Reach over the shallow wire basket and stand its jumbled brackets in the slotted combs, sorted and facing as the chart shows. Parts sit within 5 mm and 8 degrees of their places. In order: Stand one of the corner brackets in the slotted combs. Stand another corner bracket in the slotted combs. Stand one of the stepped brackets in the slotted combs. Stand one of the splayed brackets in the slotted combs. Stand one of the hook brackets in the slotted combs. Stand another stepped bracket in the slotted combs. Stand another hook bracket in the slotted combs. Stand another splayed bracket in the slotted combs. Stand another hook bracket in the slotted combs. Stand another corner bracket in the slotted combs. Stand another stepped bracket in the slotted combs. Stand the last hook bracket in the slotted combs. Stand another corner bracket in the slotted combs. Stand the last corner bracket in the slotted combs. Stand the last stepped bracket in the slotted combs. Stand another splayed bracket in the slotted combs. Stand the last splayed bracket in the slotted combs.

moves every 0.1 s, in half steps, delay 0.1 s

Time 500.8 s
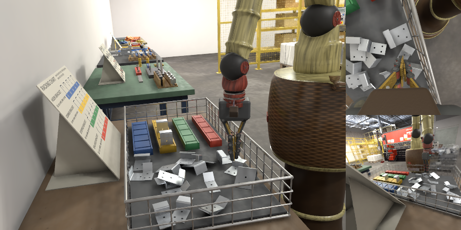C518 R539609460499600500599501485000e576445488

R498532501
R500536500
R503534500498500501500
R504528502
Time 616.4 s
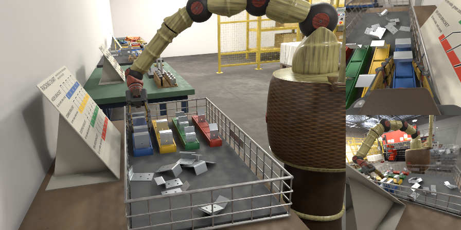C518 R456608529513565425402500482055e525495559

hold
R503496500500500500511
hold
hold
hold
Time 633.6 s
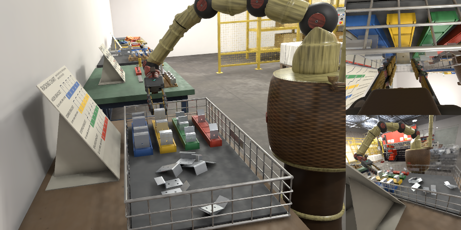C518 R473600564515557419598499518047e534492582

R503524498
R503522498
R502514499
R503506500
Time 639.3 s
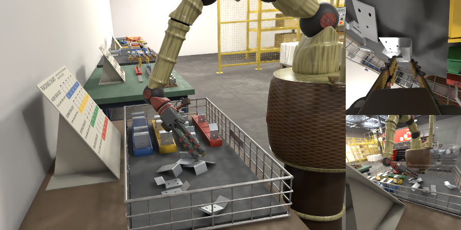C518 R512615481555564446531545584040e527480523

hold
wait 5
R504496502
hold
hold
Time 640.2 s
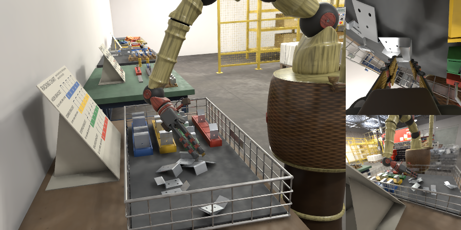C518 R512615481555564446531545584039e527480523

hold
R501488502
R501476504498500501500
R500450513493494508500
R497432525485488520500
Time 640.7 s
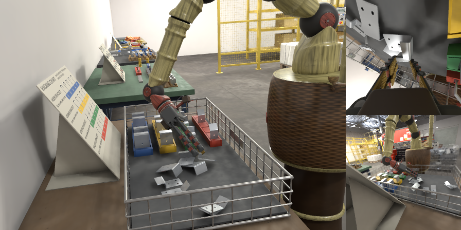C518 R511612481554564446530546584039e528478523

R490432546472476535500
R488446563462466548500
R486456570459462555500
R486458572461460557500
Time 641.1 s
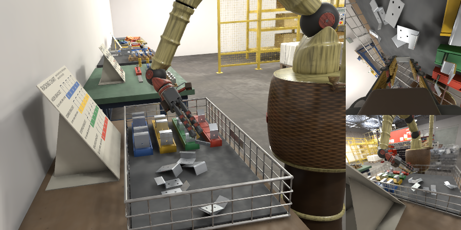C518 R509600492547566441498568574039e533467530

R487460571463458560500
R487458571467458562500
R490458571470458562500
R493458572471458564500
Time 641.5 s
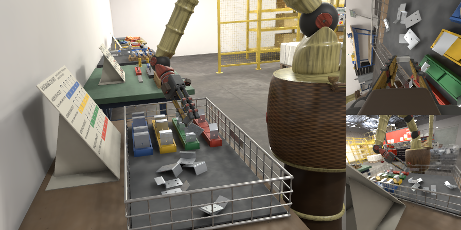C518 R505592507536568436447571546039e540459542

R491464573474458564500
R493472575478458566500
R493492575481456566500
R495518571482458565500
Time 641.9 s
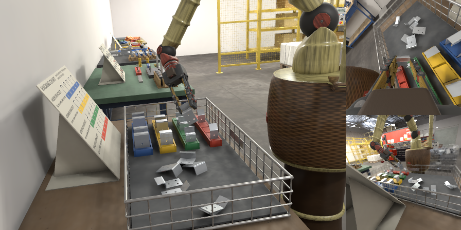C518 R503585523523570432410542512039e547453552

R496552562486464557500
R498572550493470546500
R499558531496480531500
R501532514498490517500
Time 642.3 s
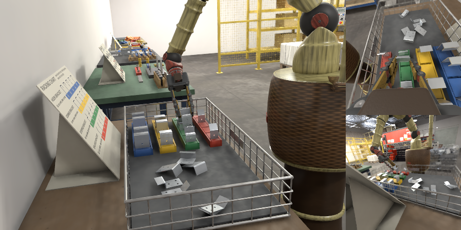C518 R502597535515570430401505485039e548460561

R504512505
Re483498508
Re482494506
Re485498504
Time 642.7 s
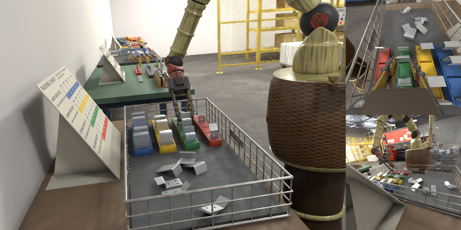C518 R502600536513571431402501482039e546462563

R503496500500500500500
R503496500
R503498500
R502504499
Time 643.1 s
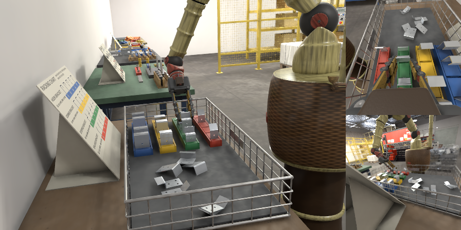C518 R502600536513571431402501482039e546462563

R502512499497500500500
R502518499
R503520500
R503522500
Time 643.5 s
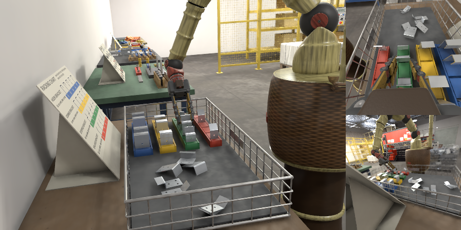C518 R502604536513570430402501482039e545465564

R503524500
R502522499
R500516500
R500506500
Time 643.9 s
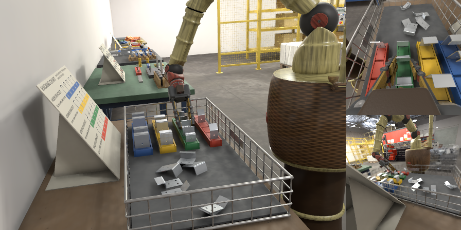C518 R502609536513570430402501482039e543469565

hold
hold
R503498500500500500512
hold
hold
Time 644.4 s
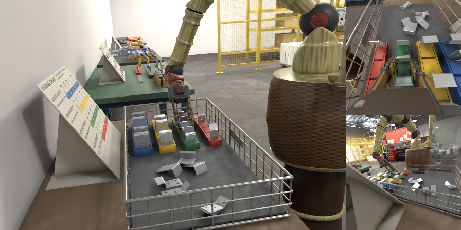C518 R502610536513570430402501482039e542470565

hold
hold
hold
hold
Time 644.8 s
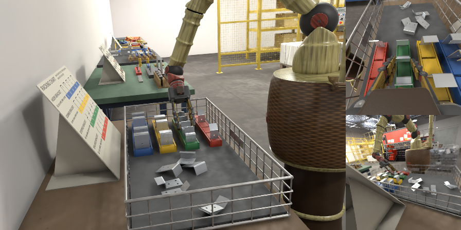C518 R502610536513570430402501482051e542470565

hold
R502496496508500501500
R503498490524500504500
R505496483536500507500
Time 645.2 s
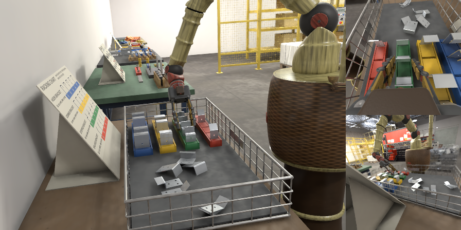C518 R502610535513573433402501482051e542469564

R508498478545500508500
R508498478546500510460
R505498481542498508460
R503498488531498506460
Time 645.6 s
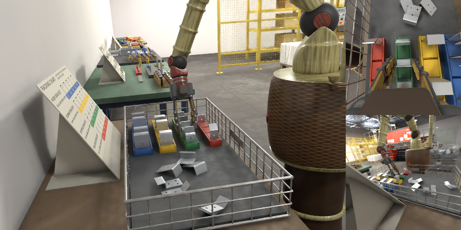C518 R503610531507591458401500483051e547456551

hold
R503496500503500500460
R504496502500502500460
Re485502504
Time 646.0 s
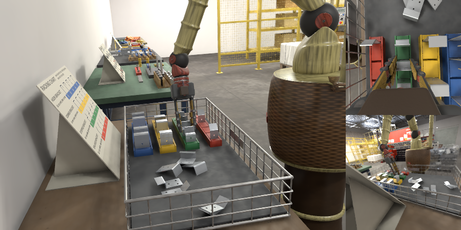C518 R503610530505595468402499482039e549452544

hold
R504496502499500498500
hold
hold
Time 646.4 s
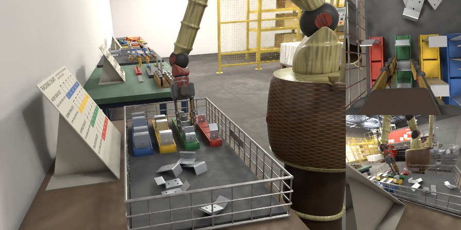C518 R503610530505595468402499482039e548452544

R503488500
R504478502
R501456504
R500436513
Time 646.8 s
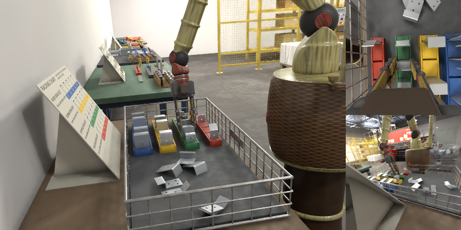C518 R503608530505594468402500483039e549450544

R491422540
R483418569500498503500
R481422592
R481434602
